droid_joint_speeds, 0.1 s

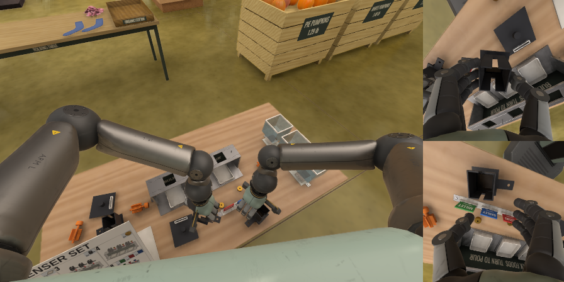R joints 58 47 -98 118 -71 -35 24, 334 -201 125, 1 -1 -100, -68 74 -1, 73, tips 0 -46 145, 23 44 146, 0 44 146, -23 44 146. L joints 78 7 -114 112 -70 -21 79, 318 3 168, 0 1 -100, 42 91 1, 47, tips 0 34 145, 23 -31 147, 0 -31 147, -23 -31 147. Torso joints 886. Base. Camera 129 -11 864, 59 -7 -80, -12 -99 0

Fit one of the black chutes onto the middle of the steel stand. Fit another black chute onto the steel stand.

[-0.08, 0.45, 0.04, 0.12, 0.22, 0.10, 0.04, 0.41, 0.000, 0.000, 0.000, 0.000, 0.000, 0.000, 0.000, 0.000, 0.000, 0.000, 0.000, 0.000, 0.58, 0.09, -0.07, -0.25, 0.25, 0.64, 0.65, 0.74, 0.000, 0.000, 0.000, 0.000, 0.000, 0.000, 0.000, 0.000, 0.000, 0.000, 0.000, 0.000, -0.011, 0.000, 0.000, 0.00]
